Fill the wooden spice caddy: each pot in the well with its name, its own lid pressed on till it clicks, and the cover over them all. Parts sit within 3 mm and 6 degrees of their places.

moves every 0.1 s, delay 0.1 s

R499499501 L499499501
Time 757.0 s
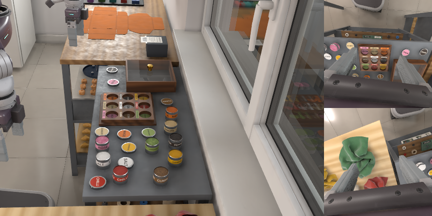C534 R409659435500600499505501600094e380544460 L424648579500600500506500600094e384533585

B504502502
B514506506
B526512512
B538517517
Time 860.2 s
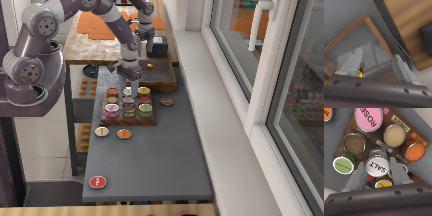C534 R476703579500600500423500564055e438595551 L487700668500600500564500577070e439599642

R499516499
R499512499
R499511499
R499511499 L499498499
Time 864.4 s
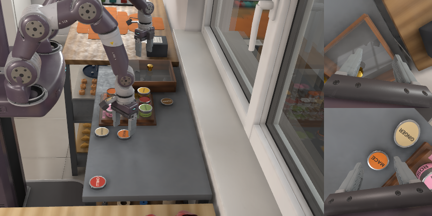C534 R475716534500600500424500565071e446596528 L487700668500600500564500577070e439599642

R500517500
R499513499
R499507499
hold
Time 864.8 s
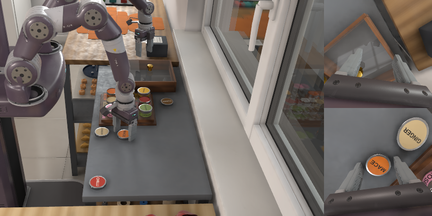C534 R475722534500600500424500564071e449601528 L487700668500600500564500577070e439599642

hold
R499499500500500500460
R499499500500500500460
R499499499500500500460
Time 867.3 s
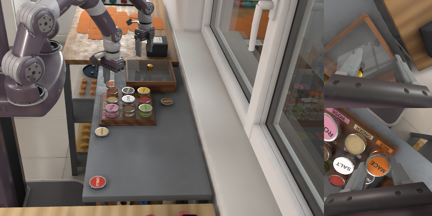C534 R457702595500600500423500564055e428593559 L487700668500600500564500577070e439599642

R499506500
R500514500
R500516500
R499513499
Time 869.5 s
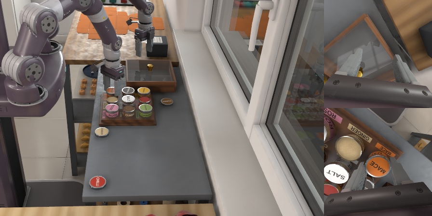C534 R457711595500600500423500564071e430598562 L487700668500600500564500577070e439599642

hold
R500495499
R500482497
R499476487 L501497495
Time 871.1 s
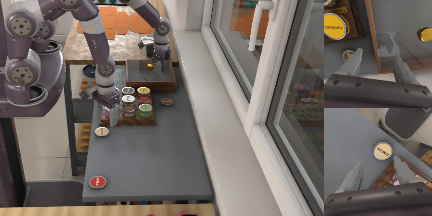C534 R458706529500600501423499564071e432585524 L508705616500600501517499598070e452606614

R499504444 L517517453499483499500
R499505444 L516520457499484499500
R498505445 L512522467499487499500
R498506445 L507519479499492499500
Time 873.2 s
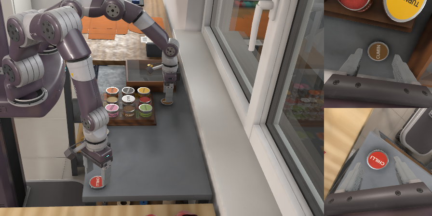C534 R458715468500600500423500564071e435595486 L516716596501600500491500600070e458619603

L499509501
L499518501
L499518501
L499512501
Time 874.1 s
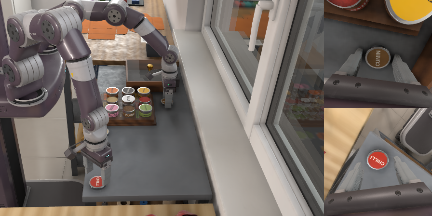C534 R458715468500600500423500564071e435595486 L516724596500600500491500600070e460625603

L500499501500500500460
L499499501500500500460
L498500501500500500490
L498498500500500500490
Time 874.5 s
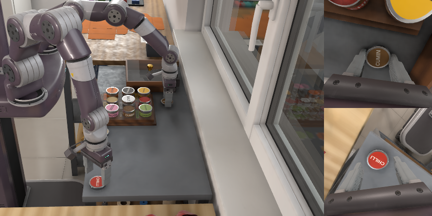C534 R458715468500600500423500564071e435595486 L516724596500600500491500600054e460625603

L497488499500500500490
L494477497500501500500
L486469491500506500500
L478467484500512500500
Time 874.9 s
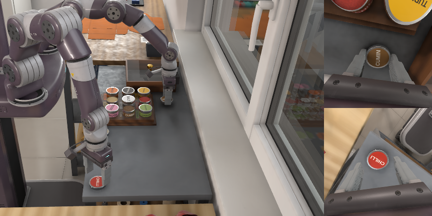C534 R458715468500600500423500564071e435595486 L514718595500600500493500600054e457617602

L472470478500516500500
L467475475500518501500
L465480473500519501500
L464485473500519501500
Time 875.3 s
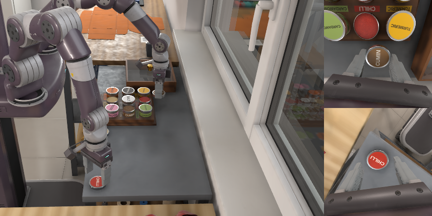C534 R458715468500600500423500564071e435595486 L502706585501600500517499599054e448603596

L463489472500519501500
L462491471499519501500
L462494471499519501500
L463498472500519501500
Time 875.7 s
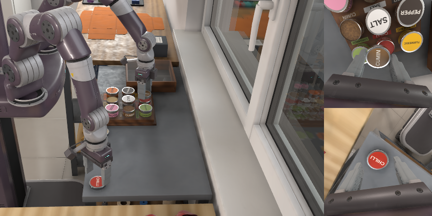C534 R458715468500600500423500564071e435595486 L487702572501600500543499590054e438595590

L469503476500518501500
L478505483500515501500
L488504492500509501500
L495501498
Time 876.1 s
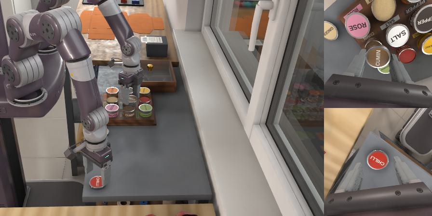C534 R458715468500600500423500564071e435595486 L476703563500600501563499577054e434594585

hold
hold
L499508499
L499516499
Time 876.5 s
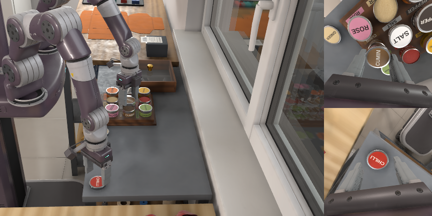C534 R458715468500600500423500564071e435595486 L475705563500600501564500577054e435595585

L500516499
L500512500
L499511501
L498511501
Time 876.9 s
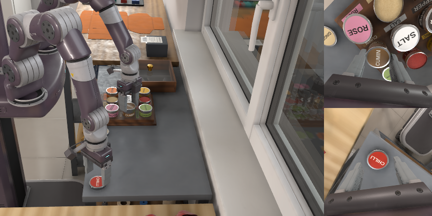C534 R458715468500600500423500564071e435595486 L476711562500600501564500577054e438599583

L499510501
L499511501
L499511501
L499509501
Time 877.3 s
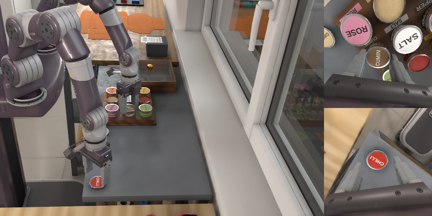C534 R458715468500600500423500564071e435595486 L476712562500600500564500577054e438600583

L499505501
L499501501
hold
hold
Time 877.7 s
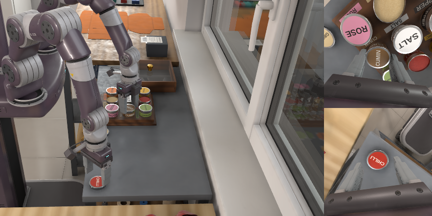C534 R458715468500600500423500564071e435595486 L476712562500600500564500577054e438599583

hold
L499499501
hold
hold
hold
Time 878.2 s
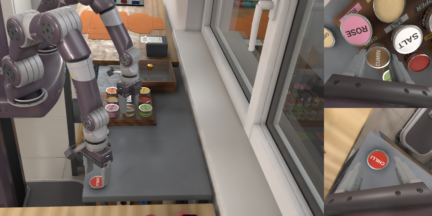C534 R458715468500600500423500564071e435595486 L476712562500600500564500577054e438599583

L499499501500500500516
hold
hold
hold
L498495500
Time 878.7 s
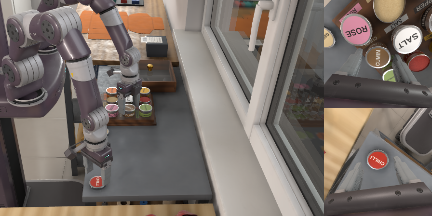C534 R458715468500600500423500564071e435595486 L476712562500600500564500577070e438599583

L496485498
L490479492499501500500
L478484479499503500500
L469492468500506500500
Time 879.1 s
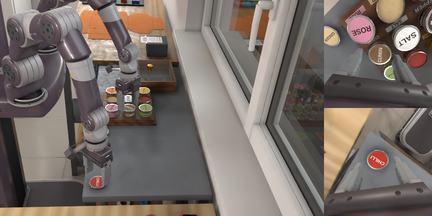C534 R458715468500600500423500564071e435595486 L473706559500600500565500576070e433594582

L466501465500509500500
L466509465500511500500
L467515466500512500500
L471520471499511501500
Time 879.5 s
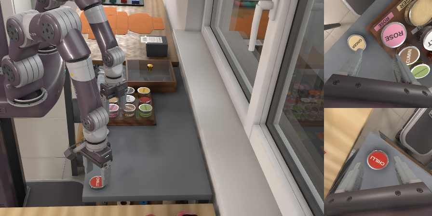C534 R458715468500600500423500564071e435595486 L459708544501600501575499566070e426596572

L479523479499508501500
L487521488499506500500
L494511495499503500500
hold
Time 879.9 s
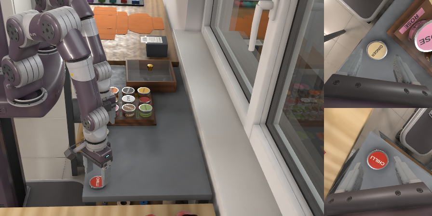C534 R458715468500600500423500564071e435595486 L451717536500600500582500558070e426601566

L499500501
hold
L499503501
L499511502
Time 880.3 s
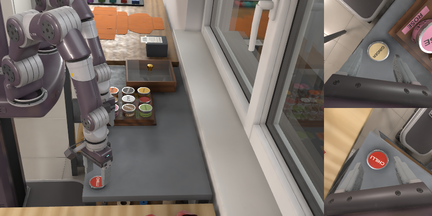C534 R458715468500600500423500564071e435595486 L451717536500600500582500558070e426602566

L499516503
L499514503
L499510502
hold
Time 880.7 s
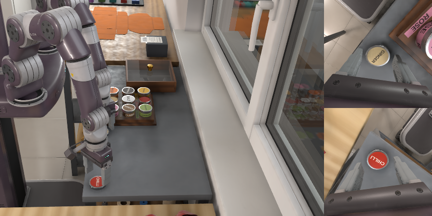C534 R458715468500600500423500564071e435595486 L451723536500600500582500558070e428606564

hold
L499499500
hold
L499499501500500500460
L499499501500500500460
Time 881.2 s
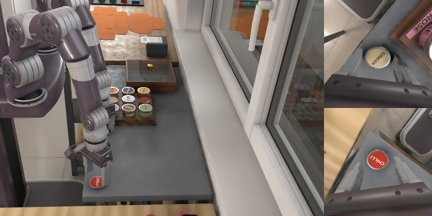C534 R458715468500600500423500564071e435595486 L451724536500600500582500558070e428606564

L499499501500500500460
L499500501500500500490
L500495500500500500490
L500483500500500500490
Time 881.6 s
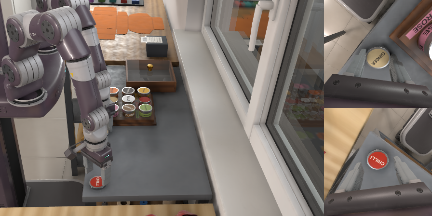C534 R458715468500600500423500564071e435595486 L451723536500600500582500558054e428606564

L500472505
L500465516500498500500
L502464527500495500500
L504471537500493500500
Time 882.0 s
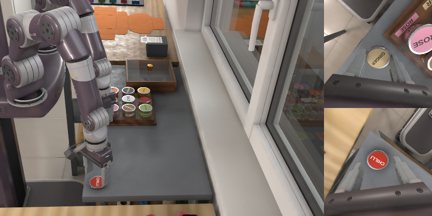C534 R458715468500600500423500564071e435595486 L452709542500600499580500560054e424595572

L506479544501492500500
L507485547501491500500
L506489549501491500500
L506493550501491500500
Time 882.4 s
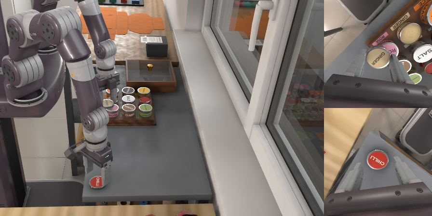C534 R458715468500600500423500564071e435595486 L455702561500600499571501570054e423587585

L506498547501492500500
L505504538501494500500
L503506526502496500500
L501504513
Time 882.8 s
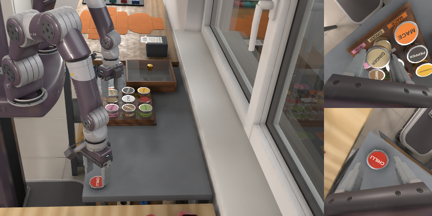C534 R458715468500600500423500564071e435595486 L457703577500600499565501576054e425585593

L499501505501499500500
hold
hold
hold
R499508501 L500508500
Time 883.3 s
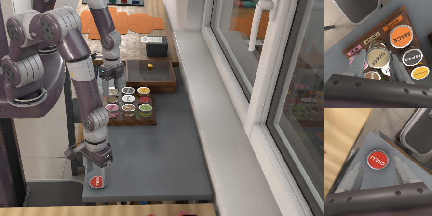C534 R458715468500600500423500564071e435595486 L457703578500600500564500577054e425586593

R499516500 L500516500
R499516500 L499516500
R499511500 L499513501
R498506501 L499511501
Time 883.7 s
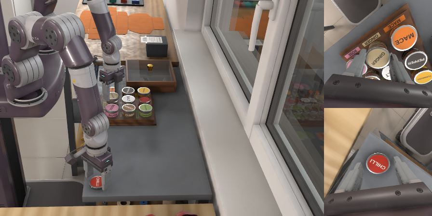C534 R458721468500600500423500564071e438600483 L457709578500600500564500577054e429590591

L499511501
L499510501
L499512501
R501499500
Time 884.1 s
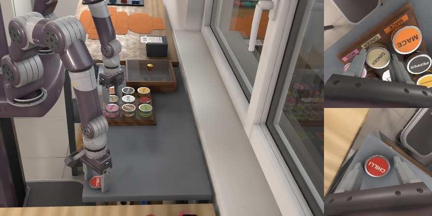C534 R458722468500600500423500564071e438601483 L457712578501600500564500577054e431592591

hold
L499504501
L499501501
L499500501
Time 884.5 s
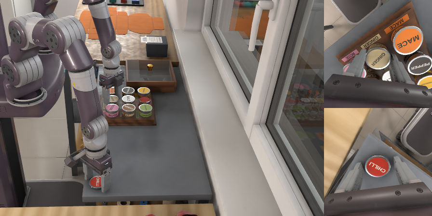C534 R458722468500600500423500564071e438601483 L457713578500600500564500577054e430592591

hold
hold
R499499501500500500460 L499500501500500500516
R499499501500500500460
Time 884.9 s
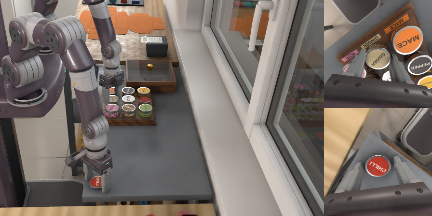C534 R458722468500600500423500564065e438600483 L457713578500600500564500577063e430592591

R499499501500500500460
R499499501500500500490
R501496508500500500490 L499491502
R505490519500500500490 L500478504
